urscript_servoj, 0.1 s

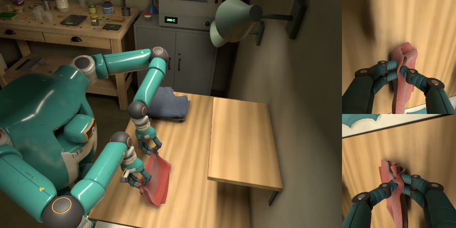R joints 87 36 -79 115 68 -84 -89, 389 -8 906, 25 3 -97, -96 -13 -25, 3, tips 0 -11 143, 12 10 144, -12 8 144. L joints 86 62 -86 133 -111 78 101, 365 160 908, 24 3 -97, 96 14 24, 1, tips 0 9 143, 12 -10 145, -12 -9 144. Torso joints 486. Base. Camera 682 -506 1783, -25 71 -66, 93 35 3
servoj([1.5177, 0.6228, -1.3868, 2.0052, 1.1877, -1.4628, -1.5544]) # right
rq_move(250) # right
set_thumb([0.000, -0.011, 0.143]) # right
set_index([0.012, 0.010, 0.144]) # right
set_middle([-0.012, 0.008, 0.144]) # right
servoj([1.5033, 1.0854, -1.4984, 2.3145, -1.9454, 1.3527, 1.7556]) # left
rq_move(252) # left
set_thumb([0.000, 0.009, 0.143]) # left
set_index([0.012, -0.010, 0.145]) # left
set_middle([-0.012, -0.009, 0.144]) # left
set_torso([0.486])
set_base([0.000, 0.000, 0.0000])

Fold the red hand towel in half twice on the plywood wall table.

servoj([1.4995, 0.6203, -1.4070, 2.0535, 1.1372, -1.4674, -1.4948]) # right
rq_move(255) # right
set_thumb([0.000, 0.012, 0.130]) # right
set_index([0.012, -0.007, 0.136]) # right
set_middle([-0.012, -0.007, 0.136]) # right
servoj([1.4819, 1.0699, -1.5115, 2.3539, -1.9976, 1.3696, 1.8117]) # left
rq_move(255) # left
set_thumb([0.000, -0.014, 0.130]) # left
set_index([0.012, 0.008, 0.136]) # left
set_middle([-0.012, 0.010, 0.136]) # left
set_base([0.000, 0.000, 0.0003])
